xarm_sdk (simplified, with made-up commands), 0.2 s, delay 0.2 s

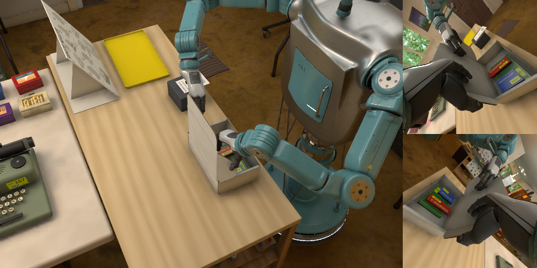R 508 -111 945, 19 6 -98, 12 99 8, 62, tips 13 7 124, 21 85 125, 5 84 125. L 508 110 945, 20 -7 -98, -14 99 -10, 61, tips 13 -8 123, 21 -85 125, 5 -83 125. Base. Camera 877 734 1899, -28 -59 -76, -90 43 -1
right.set_servo_cartesian([507.9, -111.0, 944.8, 175.4, 10.4, 172.1])
right.set_gripper_position(549)
right.move_thumb(13.3, 7.4, 124.1)
right.move_index(20.9, 84.9, 125.4)
right.move_middle(4.7, 83.9, 125.0)
left.set_servo_cartesian([507.9, 109.8, 944.8, -174.4, 10.6, -170.7])
left.set_gripper_position(540)
left.move_thumb(13.2, -7.8, 123.5)
left.move_index(20.8, -84.8, 125.2)
left.move_middle(4.8, -82.6, 124.9)
base.move(0.0, 0.0, 0.0)

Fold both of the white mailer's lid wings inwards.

right.set_servo_cartesian([498.0, -89.2, 942.5, 169.2, 13.2, 154.2])
right.set_gripper_position(544)
right.move_thumb(17.2, 9.2, 124.1)
right.move_index(20.9, 84.5, 125.4)
right.move_middle(3.7, 85.7, 125.1)
left.set_servo_cartesian([499.9, 87.9, 943.2, -169.0, 13.5, -154.4])
left.set_gripper_position(544)
left.move_thumb(16.9, -9.8, 124.2)
left.move_index(20.8, -85.0, 125.2)
left.move_middle(2.5, -87.7, 125.8)
